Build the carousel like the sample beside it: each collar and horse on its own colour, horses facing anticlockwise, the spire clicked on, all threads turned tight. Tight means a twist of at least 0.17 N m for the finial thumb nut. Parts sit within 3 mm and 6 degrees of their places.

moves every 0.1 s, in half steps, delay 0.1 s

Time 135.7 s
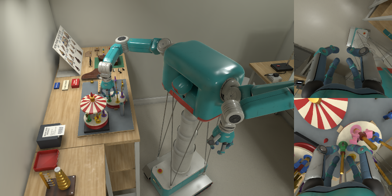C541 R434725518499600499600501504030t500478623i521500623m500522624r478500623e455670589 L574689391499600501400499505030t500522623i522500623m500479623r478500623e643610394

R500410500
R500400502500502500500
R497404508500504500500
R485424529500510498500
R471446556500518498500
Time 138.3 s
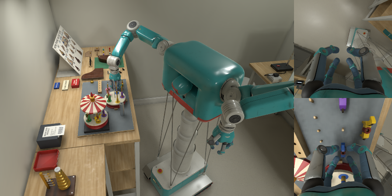C541 R441741560500600499582500443030t500478623i522500623m500522624r478500623e474654616 L574689391499600501400499505030t500522623i522500623m500479623r478500623e643610394

hold
hold
R500496500t500504500i495500500m500495499r504500500
Rt500505500m500494499
Rt500505500i494500500r505500500
Rt500505500i494500500m500495500r505500500
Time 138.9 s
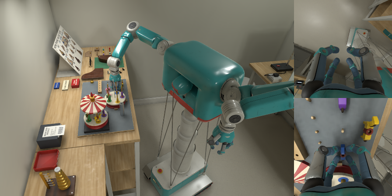C541 R441742560500600499582500443023t500482623i518500624m500518623r481500623e474655615 L574689391499600501400499505030t500522623i522500623m500479623r478500623e643610394

Rt500505500i494500500m500496500r505500500
Rt500500499i499500499m500495500r505500500
Rt500503498i494500497m500496498r504500498
Rt500507496i489500494m500492495r508500495
Rt500507497i490500495
Rm500493496
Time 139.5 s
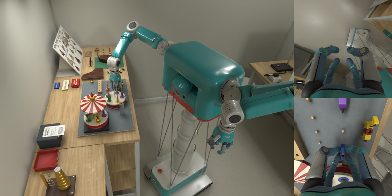C541 R441742560500600499582500443018t500484623i515500623m500515623r484500623e474655615 L574689391499600501400499505030t500522623i522500623m500479623r478500623e643610394

Rr507500497
hold
hold
R500482500500498500500
R502464498500492500500
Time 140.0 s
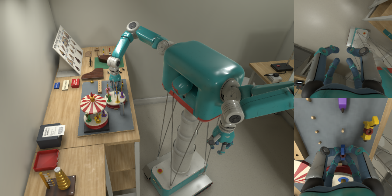C541 R441742560500600499582500443017t500485623i515500623m500515622r484500622e474655615 L574689391499600501400499505030t500522623i522500623m500479623r478500623e643610394

R507440491500470502500
R511422485500448500500
R514422479500436500500
R514430477500432500500
R512434475500430500500
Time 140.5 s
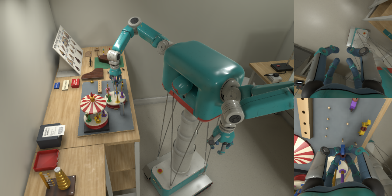C541 R443727557499600499596500473017t500485623i515500623m500515622r484500622e476647616 L574689391499600501400499505030t500522623i522500623m500479623r478500623e643610394

R511438471500430500500
R509440463500430500500
R506444456500432498500
R501458450500438498500
R497474447500450500500
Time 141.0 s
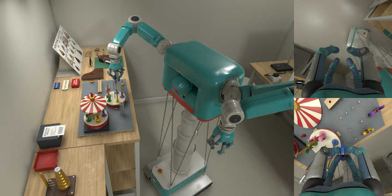C541 R445712549499600500595501532017t500485623i515500623m500515622r484500622e474645614 L574689391499600501400499505030t500522623i522500623m500479623r478500623e643610394

R495496461500470500500
R498510482500486500500
R500510496500494500500
hold
hold
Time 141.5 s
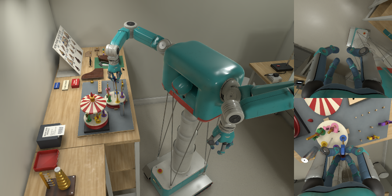C541 R445709539500600500579500561017t500485623i515500623m500515622r484500622e467652608 L574689391499600501400499505030t500522623i522500623m500479623r478500623e643610394

hold
R500498502
R500500502500502500500
R500504502
R500506502
R500506502
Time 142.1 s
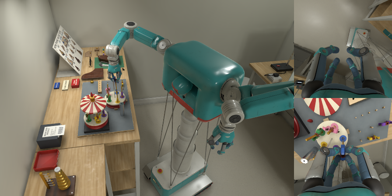C541 R444710540500600500580500560017t500485623i515500623m500515622r484500622e467652609 L574689391499600501400499505030t500522623i522500623m500479623r478500623e643610394

R500506500
R502506500
R502506500
hold
R500500500i492499496r507499497
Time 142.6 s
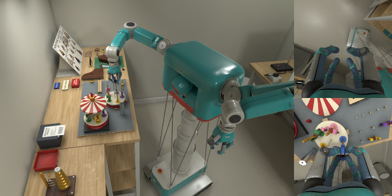C541 R444712540500600500580500560017t500485623i515500623m500515622r484500622e467653609 L574689391499600501400499505030t500522623i522500623m500479623r478500623e643610394

hold
hold
hold
R502514500
R502532500i492499496r507499497e498510500
R500546502i492499496r507499497e498514500
